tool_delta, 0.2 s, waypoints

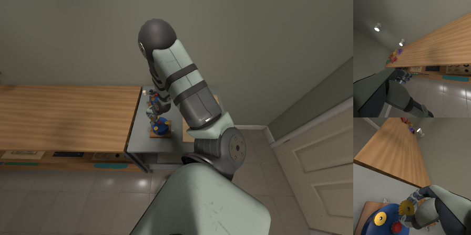R -141 595 407, 1 100 -1, -78 2 63, 32, tips 13 15 105, 20 59 105, 6 60 105, -8 36 47. L -532 313 -29, 0 100 0, 81 0 -59, 81, tips 13 10 103, 18 -89 104, 3 -89 105, -11 -90 102. Base. Head -54 55. Camera 734, 0 82 57, 100 0 0

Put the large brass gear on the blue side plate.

R500500501500500500485t500510498i499495499m500495499r500500501 L500500500 B500500500
